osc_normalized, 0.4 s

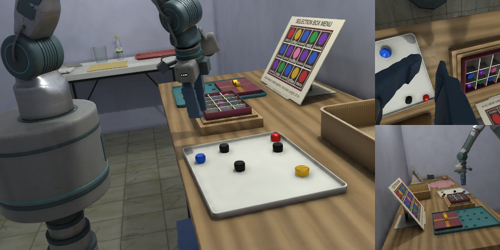R 389 -300 110, 18 16 -97, 68 69 24, 31. Base. Camera -7 -1086 376, 39 86 -33, 89 -44 -11

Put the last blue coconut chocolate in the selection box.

[-0.285, -0.414, -0.175, -0.007, 0.010, 0.553, 0.31, 0.000, 0.000, 0.000]
